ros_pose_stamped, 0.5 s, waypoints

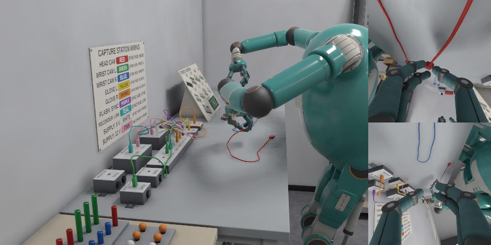R 415 -308 1005, -12 74 -67, -97 7 25, 23, tips 0 -21 145, 12 19 147, -12 19 147. L 356 16 871, -19 -59 -78, 98 -19 -10, 6, tips 0 13 145, 12 -15 147, -12 -4 145. Base. Camera 193 1567 1275, 25 -94 -24, -97 -25 -3
right_pose: {position: {x: 0.4147, y: -0.3082, z: 1.0051}, orientation: {x: -0.586, y: 0.700, z: 0.351, w: 0.209}}
right_gripper: {position: 0.0227}
right_thumb: {thumb_x: 0.0000, thumb_y: -0.0206, thumb_z: 0.1455}
right_index: {index_x: 0.0115, index_y: 0.0193, index_z: 0.1468}
right_middle: {middle_x: -0.0115, middle_y: 0.0192, middle_z: 0.1467}
left_pose: {position: {x: 0.3561, y: 0.0155, z: 0.8714}, orientation: {x: 0.718, y: 0.613, z: -0.281, w: 0.172}}
left_gripper: {position: 0.0061}
left_thumb: {thumb_x: 0.0000, thumb_y: 0.0135, thumb_z: 0.1452}
left_index: {index_x: 0.0115, index_y: -0.0151, index_z: 0.1466}
left_middle: {middle_x: -0.0115, middle_y: -0.0044, middle_z: 0.1454}
base: {forward: 0.0000, left: 0.0000, turn_left: 0.000}

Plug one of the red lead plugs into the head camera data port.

right_pose: {position: {x: 0.4147, y: -0.3083, z: 1.0046}, orientation: {x: -0.586, y: 0.700, z: 0.351, w: 0.209}}
right_gripper: {position: 0.0226}
right_thumb: {thumb_x: 0.0000, thumb_y: -0.0199, thumb_z: 0.1448}
right_index: {index_x: 0.0115, index_y: 0.0191, index_z: 0.1468}
right_middle: {middle_x: -0.0115, middle_y: 0.0195, middle_z: 0.1468}
left_pose: {position: {x: 0.3786, y: 0.1373, z: 0.9044}, orientation: {x: 0.802, y: 0.552, z: -0.165, w: 0.158}}
left_gripper: {position: 0.0000}
left_thumb: {thumb_x: 0.0000, thumb_y: 0.0095, thumb_z: 0.1442}
left_index: {index_x: 0.0115, index_y: -0.0108, index_z: 0.1454}
left_middle: {middle_x: -0.0115, middle_y: -0.0047, middle_z: 0.1456}
